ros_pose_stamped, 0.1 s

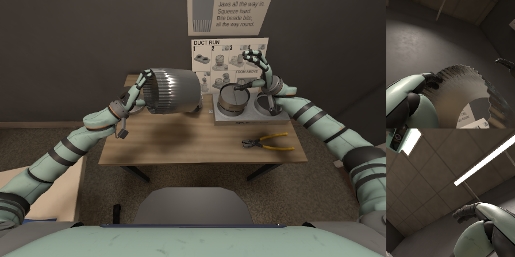R 466 -141 396, 4 100 -2, 1 2 100, 81, tips 13 -17 100, 18 95 101, 3 96 102. L 448 116 328, 38 -85 -37, -51 15 -85, 81, tips 0 18 96, 18 -110 90, 3 -109 93. Base. Head 0 54. Camera 106 0 681, 51 0 -86, 0 -100 0
right_pose: {position: {x: 0.4660, y: -0.1405, z: 0.3960}, orientation: {x: 0.018, y: 0.713, z: 0.701, w: 0.009}}
right_gripper: {position: 0.0806}
right_thumb: {thumb_x: 0.0131, thumb_y: -0.0165, thumb_z: 0.0997}
right_index: {index_x: 0.0177, index_y: 0.0946, index_z: 0.1009}
right_middle: {middle_x: 0.0034, middle_y: 0.0959, middle_z: 0.1019}
left_pose: {position: {x: 0.4485, y: 0.1158, z: 0.3284}, orientation: {x: -0.335, y: 0.758, z: -0.560, w: 0.001}}
left_gripper: {position: 0.0806}
left_thumb: {thumb_x: 0.0004, thumb_y: 0.0180, thumb_z: 0.0959}
left_index: {index_x: 0.0182, index_y: -0.1096, index_z: 0.0902}
left_middle: {middle_x: 0.0030, middle_y: -0.1086, middle_z: 0.0929}
base: {forward: 0.0000, left: 0.0000, turn_left: 0.000}
head: {pan: 0.001, tilt: 0.951}

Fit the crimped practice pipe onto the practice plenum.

right_pose: {position: {x: 0.4649, y: -0.1376, z: 0.3986}, orientation: {x: 0.002, y: 0.707, z: 0.707, w: 0.001}}
right_thumb: {thumb_x: 0.0131, thumb_y: -0.0159, thumb_z: 0.0997}
right_index: {index_x: 0.0182, index_y: 0.0946, index_z: 0.1010}
right_middle: {middle_x: 0.0034, middle_y: 0.0951, middle_z: 0.1019}
left_pose: {position: {x: 0.4503, y: 0.1032, z: 0.3433}, orientation: {x: -0.266, y: 0.753, z: -0.602, w: -0.001}}
left_thumb: {thumb_x: 0.0144, thumb_y: 0.0505, thumb_z: 0.0612}
left_index: {index_x: 0.0215, index_y: -0.1186, index_z: 0.0829}
left_middle: {middle_x: 0.0026, middle_y: -0.1347, middle_z: 0.0668}
base: {forward: -0.0001, left: 0.0000, turn_left: 0.000}
